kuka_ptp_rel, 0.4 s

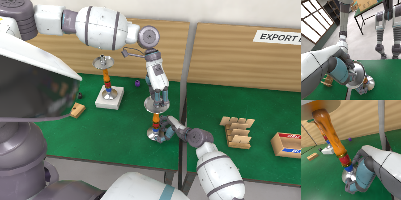R joints 39 38 -38 102 79 -42 16, 604 -26 22, -27 72 -64, 93 36 1, 37, tips 23 18 142, 22 98 144, 9 54 93. L joints 120 32 -106 99 131 -64 -77, 601 -19 257, 1 -1 -100, 64 77 0, 20, tips 22 -38 153, 34 -76 155, 9 -81 154. Torso joints 483. Base. Camera 56 -215 865, 64 26 -73, 39 -92 1

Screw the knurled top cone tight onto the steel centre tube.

R: PTP_REL {A1 0.10, A2 0.04, A3 0.04, A4 0.14, A5 -0.07, A6 -0.05, A7 0.14}
R: GRIP(36.7)
L: PTP_REL {A1 -0.94, A2 -10.28, A3 1.11, A4 -9.03, A5 -1.51, A6 -25.47, A7 -34.27}
L: GRIP(5.0)
SET_torso({t1 -0.9})
